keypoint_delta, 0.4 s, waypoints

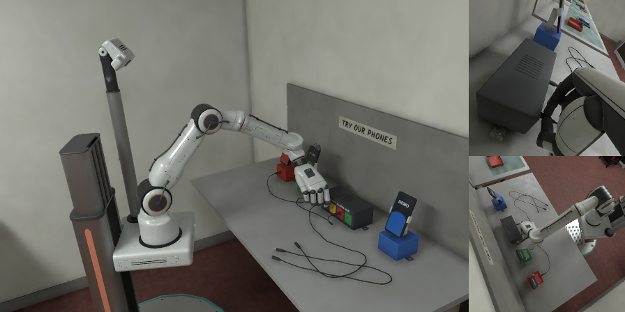R 305 864 1459, 15 99 5, 33 0 -94, 0, tips 24 54 153, 27 78 156, 9 64 89, -14 61 80, -31 59 72. Base. Camera 1697, -3 38 92, 100 7 0

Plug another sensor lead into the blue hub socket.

R511498506499499503502499495t503519491i503482489m500500500r500500500l501499500 B500500500
